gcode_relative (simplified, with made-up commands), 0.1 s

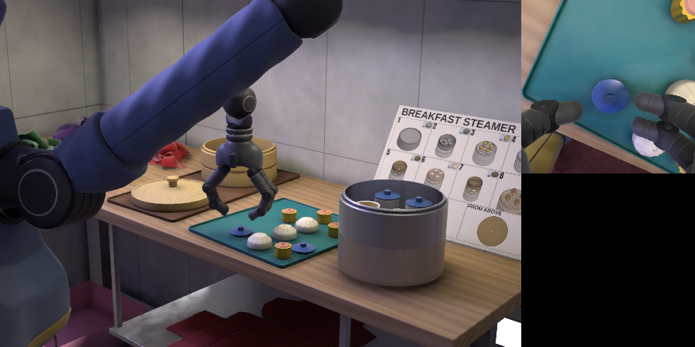R 494 -416 876, -1 0 -100, 6 -100 0, 53, tips 0 -39 163, 15 37 164, -15 37 164. Base. Camera -1017 -1061 1455, 89 35 -28, 37 -93 0

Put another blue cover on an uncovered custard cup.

G91 G1 X0.0 Y-0.3 Z-8.2 A0.0 B0.0 C0.0 S53.1
